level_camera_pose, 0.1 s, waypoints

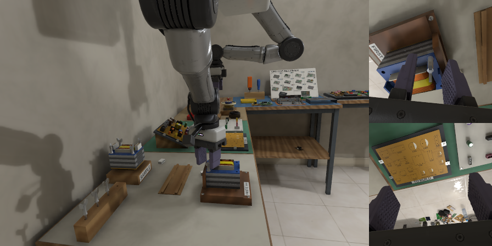R 153 126 1125, 0 100 0, 30 0 95, 94. L 50 271 600, 0 100 0, -74 0 67, 36. Base. Camera 379, -2 25 97, 100 7 0
R538531531500600500530500595094 L512568400500600500426500567036 B500500500

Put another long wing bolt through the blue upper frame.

R538531531500600500531500595094 L512565400500600500426500567036
